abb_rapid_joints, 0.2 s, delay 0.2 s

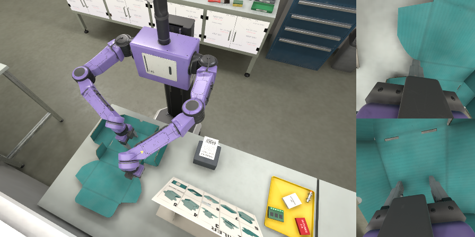R joints 82 28 88 93 -66 -90 -1, 501 -32 17, -1 17 -98, 100 4 0, 69. L joints 92 11 78 48 -52 -93 65, 661 90 58, 7 -7 -99, 3 -100 8, 0. Torso joints 698. Base. Camera 774 388 958, -47 -21 -86, -38 93 -2
T_ROB_R: MoveAbsJ [82.3,28.2,87.9,92.8,-65.7,-90.4,-1.2], vmax, fine, tool0;
T_ROB_R: g_MoveTo 69.4;
T_ROB_L: MoveAbsJ [92.3,11.4,78.4,47.5,-51.8,-92.8,64.7], vmax, fine, tool0;
T_ROB_L: g_MoveTo 0.0;
Set_torso [697.9];
Set_base [0.0,0.0,0.0];

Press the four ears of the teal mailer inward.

T_ROB_R: MoveAbsJ [81.5,28.0,87.6,92.3,-66.8,-89.4,-1.7], vmax, fine, tool0;
T_ROB_R: g_MoveTo 70.0;
T_ROB_L: MoveAbsJ [99.7,19.8,74.4,70.3,-58.3,-89.4,77.7], vmax, fine, tool0;
Set_base [-0.1,0.0,0.0];
